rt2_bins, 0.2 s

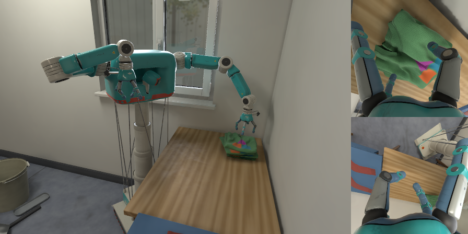R 350 -229 1278, 0 0 -100, -23 97 0, 26, tips 0 -20 123, 96 0 108, 0 20 123, -96 0 108. L 459 558 952, 2 3 -100, 88 47 3, 96, tips 0 54 123, 96 0 108, 0 -55 124, -97 0 108. Base. Camera 1249 -574 1560, -76 53 -38, 56 83 3

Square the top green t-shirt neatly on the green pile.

0 128 128 128 128 128 128 202 128 128 128 128 128 128 128 128 128 128 128 128 122 117 130 136 126 109 60 128 128 128 128 128 128 128 128 128 128 128 128 128 128 128
